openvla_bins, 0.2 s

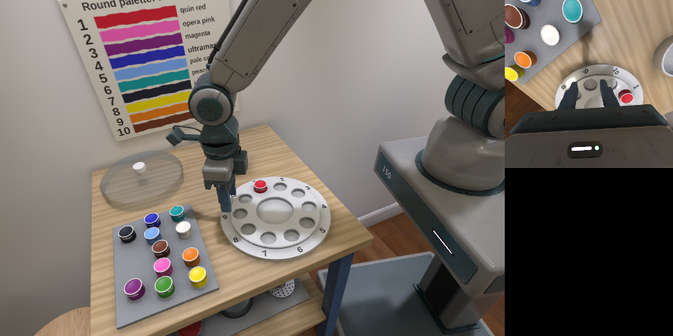R -50 62 615, 6 78 63, 14 -63 77, 40. Base. Camera 1317, -6 -78 -63

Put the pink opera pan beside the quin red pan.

105 145 109 129 143 141 93 128 128 128
